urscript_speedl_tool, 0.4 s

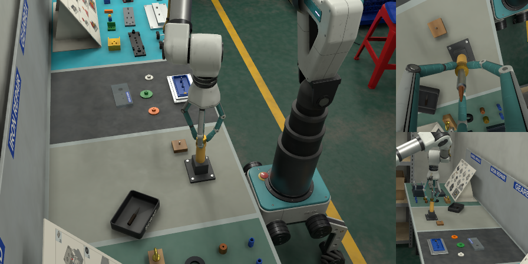R 39 842 843, 0 100 0, 79 0 -61, 21, tips 0 -18 198, 14 8 199, -14 9 199. Camera 973, 2 69 72, 100 -3 0

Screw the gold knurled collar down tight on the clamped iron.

speedl(in_tool([-0.001, -0.002, -0.001, 0.00, 0.00, -0.77]), a=5)
rq_move(217)
set_thumb([0.000, -0.046, 0.013])
set_index([0.064, 0.033, 0.025])
set_middle([-0.061, 0.047, 0.026])
